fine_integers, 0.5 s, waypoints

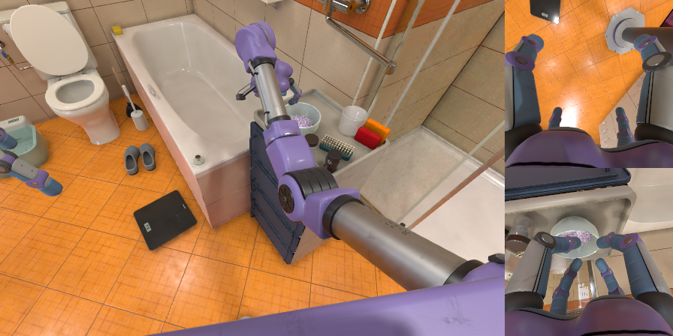R 781 -212 1018, 27 -40 -88, 83 -36 42, 48, tips 0 -34 179, 34 0 179, 0 34 179, -34 0 179. L 329 363 1238, 0 0 -100, 0 -100 0, 195, tips 0 110 179, 110 0 179, 0 -110 179, -110 0 179. Camera 95 -11 1523, 62 -9 -78, -14 -99 0
78062,-21212,101833,22427,13890,335,4805,0,-3406,17874,3356,-1,17882,0,3360,17884,-3361,-2,17883,32863,36326,123780,-31415,-6,-4,19540,0,10979,17881,10987,0,17877,2,-10987,17877,-10987,-3,17877

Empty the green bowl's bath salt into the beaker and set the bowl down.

75220,-20827,98689,23025,14682,-1252,4833,0,-3410,17873,3340,-1,17902,-1,3343,17904,-3342,-1,17904,32867,36332,123776,-31418,-7,-4,19540,0,10979,17881,10987,0,17877,2,-10987,17877,-10987,-3,17877
